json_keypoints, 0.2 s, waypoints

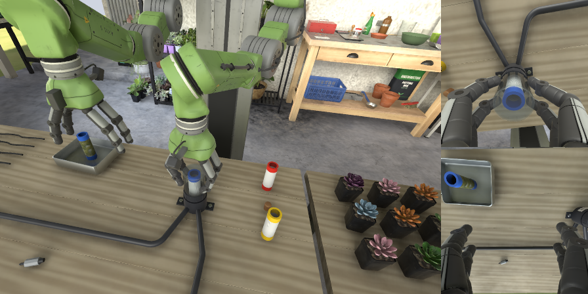R 511 -213 175, 0 0 -100, -2 100 0, 126, tips 19 -74 146, 18 73 147, -18 73 147, -18 -74 146. L 515 22 100, 0 0 -100, -17 -99 0, 40, tips 18 27 147, 18 -29 147, -18 -29 147, -18 28 147. Base. Camera 842 121 477, -77 -10 -63, -17 98 5
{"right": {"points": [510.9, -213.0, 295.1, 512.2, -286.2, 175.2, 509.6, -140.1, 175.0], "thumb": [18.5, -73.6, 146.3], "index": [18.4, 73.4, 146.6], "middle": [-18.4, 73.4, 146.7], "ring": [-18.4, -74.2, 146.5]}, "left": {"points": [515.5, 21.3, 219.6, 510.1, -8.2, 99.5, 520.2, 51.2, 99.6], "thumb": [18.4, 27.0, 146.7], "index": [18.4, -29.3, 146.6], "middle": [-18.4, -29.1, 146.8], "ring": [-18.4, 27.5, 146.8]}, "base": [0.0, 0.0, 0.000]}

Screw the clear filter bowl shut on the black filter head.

{"right": {"points": [510.9, -213.1, 295.1, 512.1, -286.2, 175.1, 509.5, -140.1, 175.0], "index": [18.4, 73.8, 146.5], "middle": [-18.4, 73.7, 146.5], "ring": [-18.4, -73.8, 146.2]}, "left": {"points": [515.3, 21.1, 219.7, 508.0, 2.1, 99.7, 521.7, 40.7, 99.7], "thumb": [18.4, 6.0, 138.7], "index": [18.4, 2.7, 133.6], "middle": [-18.4, 2.9, 133.8], "ring": [-18.4, -4.5, 133.8]}, "base": [0.0, 0.1, 0.000]}
